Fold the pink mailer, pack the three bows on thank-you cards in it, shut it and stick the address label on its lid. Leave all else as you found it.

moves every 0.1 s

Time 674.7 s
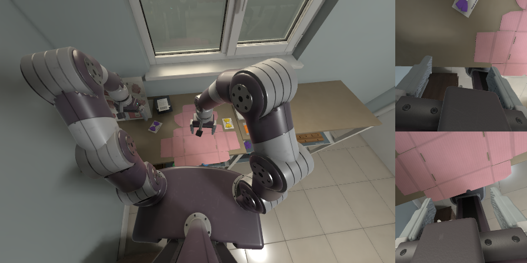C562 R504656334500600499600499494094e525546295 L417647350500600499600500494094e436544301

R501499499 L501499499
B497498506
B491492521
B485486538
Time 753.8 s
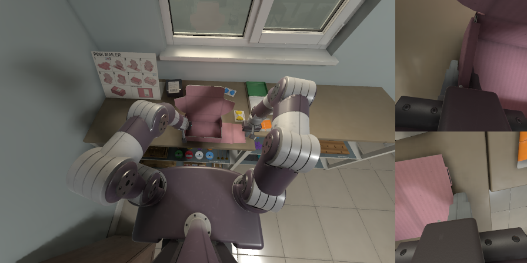C562 R574690347503600500600496491000e562571316 L477687361502590543600501492013e463577300

R497495499501500502500
R498492499501500505500
R497489499501500509500
R496486499501500513500
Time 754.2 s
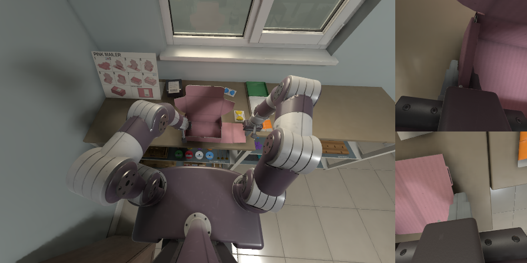C562 R574688347498600501600502491000e564569314 L477687361502590543600501492013e463577300

R493485499501500517500
R491484500501500519500
R487484500502500518500
R484485500502500515500
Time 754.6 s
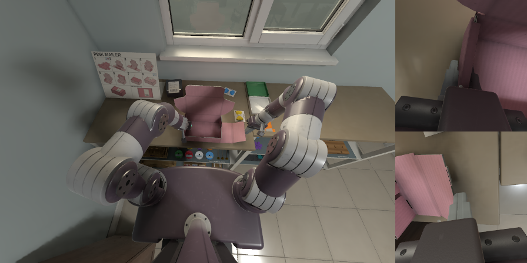C562 R570681347471596503595529491000e570567311 L476687361502590543600501492013e463577301

R482489501502500510500
R481495501501500506500
R487499500
hold
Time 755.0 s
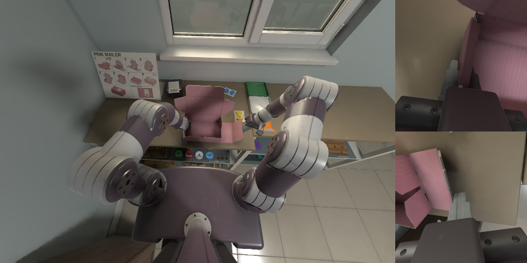C562 R564678348462592504592539492000e569567310 L477688361502590543600501492013e463577301

R499499499
hold
R502501499500500500540
R513506498500500500540
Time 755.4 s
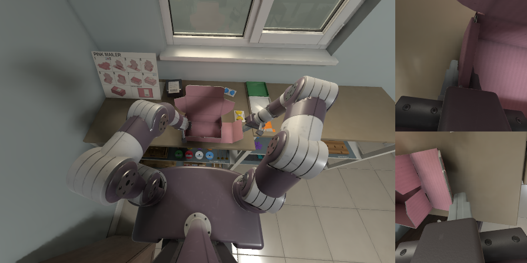C562 R564678348461592504592539492002e570567310 L477687361502590543600501492013e463577301

R523509497499500500540
R513502498499500500531
R497492499500500501500
R486485500501500501500
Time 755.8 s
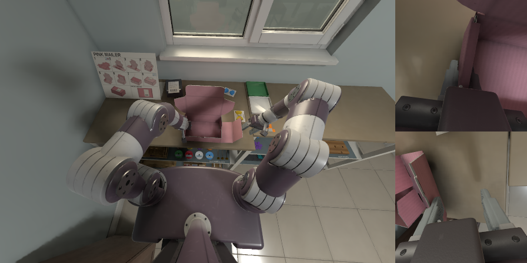C562 R569679347460592503591540492064e572568310 L476687361502590543600501492013e462577301

R481482500501500501500
R477481501502500502500
R473482501502501502500
R470484501502501502500
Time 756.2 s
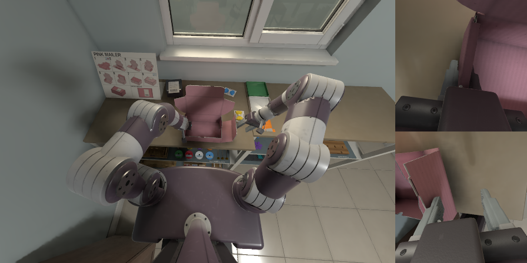C562 R561672348458591506590542493064e567562307 L477687361502590543600501492013e463577301

R467487502503500503500
R465491502502500503500
R464496502501500503500
R466500502
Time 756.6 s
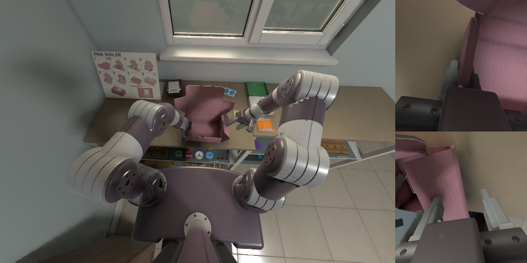C562 R547667349456589509589545493064e559559306 L477687361502590543600501492013e463577301

R468504502
R473508501
R479509501500500501500
R488506500
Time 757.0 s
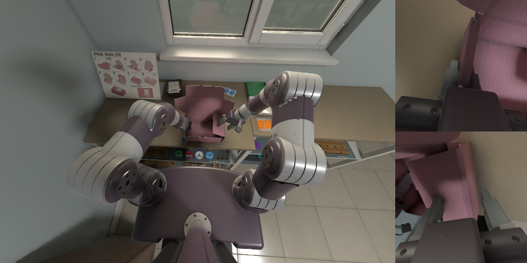C562 R533670350454588509588546493064e553560308 L477687361502590543600501492013e463577301

R496502499
hold
hold
R500501499500499500460
